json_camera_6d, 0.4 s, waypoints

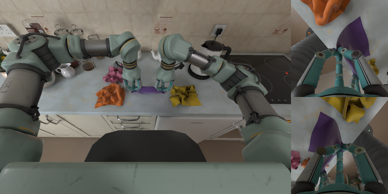R 95 -49 586, 0 57 82, -2 82 -57, 1, tips 0 -4 146, 7 8 146, -9 6 143. L -65 -53 588, 0 57 82, 2 -82 57, 0, tips 0 3 146, 0 -10 144, -10 -7 144. Base. Head 0 55. Camera 1490, 0 -57 -82
{"right": {"position": [0.095, -0.049, 0.586], "rotation": [1.000, 0.020, -0.013, -0.024, 0.824, -0.566], "gripper": 0.001, "thumb": [0.000, -0.004, 0.146], "index": [0.007, 0.008, 0.146], "middle": [-0.009, 0.006, 0.143]}, "left": {"position": [-0.065, -0.053, 0.588], "rotation": [-1.000, -0.015, 0.011, 0.018, -0.822, 0.569], "gripper": 0.000, "thumb": [0.000, 0.003, 0.146], "index": [0.000, -0.010, 0.144], "middle": [-0.010, -0.007, 0.144]}, "base": [0.000, 0.000, 0.000], "head": [0.000, 0.961]}

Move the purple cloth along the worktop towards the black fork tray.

{"right": {"position": [0.095, -0.078, 0.546], "rotation": [1.000, 0.021, -0.011, -0.024, 0.824, -0.565], "gripper": 0.040, "thumb": [0.000, 0.027, 0.121], "index": [-0.029, -0.017, 0.109], "middle": [0.022, -0.012, 0.115]}, "left": {"position": [-0.065, -0.081, 0.548], "rotation": [-1.000, -0.016, 0.011, 0.019, -0.822, 0.569], "gripper": 0.044, "thumb": [0.000, -0.030, 0.119], "index": [-0.029, 0.016, 0.110], "middle": [0.024, 0.014, 0.112]}, "base": [0.000, 0.000, 0.001], "head": [0.002, 0.959]}
